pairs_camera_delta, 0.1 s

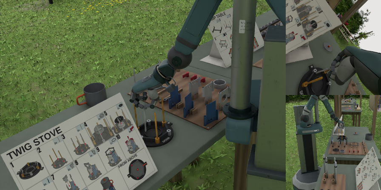R 3 46 1159, 2 82 57, -96 -14 23, 0, tips 18 37 107, 19 53 109, 7 45 62. Base. Camera 737, -10 -87 -49

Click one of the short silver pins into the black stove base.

position x=+0 y=+0 z=+0 rotation rx=-0.1 ry=-0.4 rz=-0.2 thumb thumb_x=+1 thumb_y=+6 thumb_z=-3 index index_x=+1 index_y=-6 index_z=-4 middle middle_x=+0 middle_y=+0 middle_z=+0 | base forward=+0 left=+0 turn_left=+0.0
